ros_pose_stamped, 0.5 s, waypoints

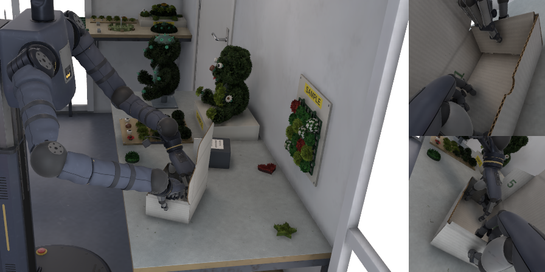R 481 -250 54, 6 18 -98, 30 93 19, 3, tips 15 36 123, 18 62 125, 7 45 63, -10 43 56, -22 42 51. L 514 -94 16, -1 0 -100, -64 77 0, 47, tips 14 -6 124, 14 -92 125, 6 -44 73, -10 -40 65, -21 -40 58. Base. Camera 544 -1702 1038, 2 89 -45, 100 1 7
right_pose: {position: {x: 0.4814, y: -0.2498, z: 0.0541}, orientation: {x: 0.156, y: 0.983, z: 0.094, w: 0.018}}
right_gripper: {position: 0.0027}
right_thumb: {thumb_x: 0.0150, thumb_y: 0.0359, thumb_z: 0.1226}
right_index: {index_x: 0.0182, index_y: 0.0624, index_z: 0.1251}
right_middle: {middle_x: 0.0067, middle_y: 0.0448, middle_z: 0.0630}
right_ring: {ring_x: -0.0102, ring_y: 0.0432, ring_z: 0.0561}
right_little: {little_x: -0.0222, little_y: 0.0418, little_z: 0.0508}
left_pose: {position: {x: 0.5137, y: -0.0936, z: 0.0162}, orientation: {x: 0.342, y: -0.940, z: -0.001, w: 0.003}}
left_gripper: {position: 0.0473}
left_thumb: {thumb_x: 0.0142, thumb_y: -0.0056, thumb_z: 0.1239}
left_index: {index_x: 0.0144, index_y: -0.0921, index_z: 0.1247}
left_middle: {middle_x: 0.0063, middle_y: -0.0438, middle_z: 0.0732}
left_ring: {ring_x: -0.0097, ring_y: -0.0401, ring_z: 0.0648}
left_little: {little_x: -0.0213, little_y: -0.0395, little_z: 0.0583}
base: {forward: 0.0000, left: 0.0000, turn_left: 0.000}

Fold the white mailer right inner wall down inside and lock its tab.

right_pose: {position: {x: 0.4825, y: -0.2525, z: 0.0421}, orientation: {x: 0.156, y: 0.983, z: 0.095, w: 0.016}}
right_gripper: {position: 0.0003}
right_thumb: {thumb_x: 0.0168, thumb_y: 0.0377, thumb_z: 0.1225}
right_index: {index_x: 0.0165, index_y: 0.0527, index_z: 0.1220}
right_middle: {middle_x: 0.0067, middle_y: 0.0448, middle_z: 0.0622}
right_ring: {ring_x: -0.0104, ring_y: 0.0435, ring_z: 0.0561}
right_little: {little_x: -0.0215, little_y: 0.0421, little_z: 0.0515}
left_pose: {position: {x: 0.5101, y: -0.0868, z: -0.0059}, orientation: {x: 0.342, y: -0.940, z: -0.013, w: 0.005}}
left_gripper: {position: 0.0470}
left_thumb: {thumb_x: 0.0146, thumb_y: -0.0044, thumb_z: 0.1243}
left_index: {index_x: 0.0151, index_y: -0.0889, index_z: 0.1260}
left_middle: {middle_x: 0.0064, middle_y: -0.0438, middle_z: 0.0725}
left_ring: {ring_x: -0.0098, ring_y: -0.0400, ring_z: 0.0640}
left_little: {little_x: -0.0206, little_y: -0.0396, little_z: 0.0576}
